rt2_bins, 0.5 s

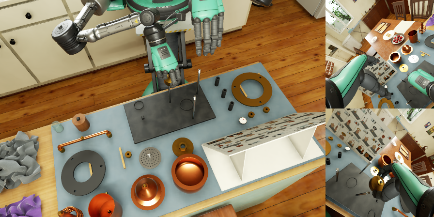R 449 -9 236, 0 -1 -100, 94 33 0, 44, tips 15 17 124, 24 76 125, 6 75 125, -10 43 56, -22 42 51. L 495 70 460, 0 0 -100, -100 0 0, 96, tips 15 12 123, 21 -106 124, 4 -106 125, -13 -107 122, -28 -104 102. Base. Camera 997 -41 929, -52 -1 -85, 9 99 -7

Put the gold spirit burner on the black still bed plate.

0 123 172 79 128 127 108 178 128 128 128 128 128 128 128 128 128 128 128 128 128 128 128 128 128 128 128 128 128 0 128 128 128 128 128 128 128 128 128 128 128 128 128 128 128 128 128 128
